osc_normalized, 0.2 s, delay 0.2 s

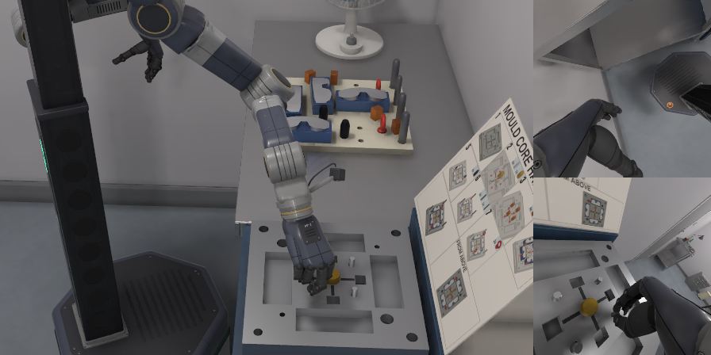R 220 -671 80, -5 2 -100, 9 -100 -2, 2, tips 15 37 124, 24 51 125, 6 55 125, -10 43 56, -22 42 51. L 116 257 63, -67 14 -73, -75 -9 66, 96, tips 15 12 123, 21 -106 124, 4 -106 125, -13 -107 122, -28 -104 102. Base. Camera -243 -1524 1087, 31 72 -62, 92 -39 1

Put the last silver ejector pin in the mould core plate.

[-0.001, 0.000, -0.032, 0.000, 0.000, 0.000, 1.00, 0.000, 0.000, 0.000, 0.000, 0.000, 0.000, 0.000, 0.000, 0.000, 0.000, 0.000, 0.000, 0.000, 0.000, 0.000, 0.000, 0.000, 0.000, 0.000, 0.000, 0.000, -1.00, 0.000, 0.000, 0.000, 0.000, 0.000, 0.000, 0.000, 0.000, 0.000, 0.000, 0.000, 0.000, 0.000, 0.000, 0.000, 0.000, 0.000, 0.000]
